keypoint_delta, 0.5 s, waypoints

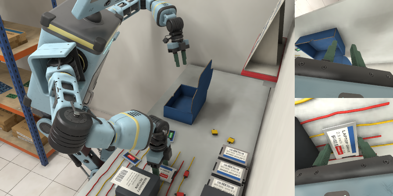R 49 793 662, 11 99 -5, 43 0 90, 70. L 180 649 1270, 19 94 -29, 84 -1 54, 36. Base. Camera 806, 0 57 82, 100 1 0

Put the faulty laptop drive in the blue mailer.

R500480500502500505497500494 L500500500 B500500500
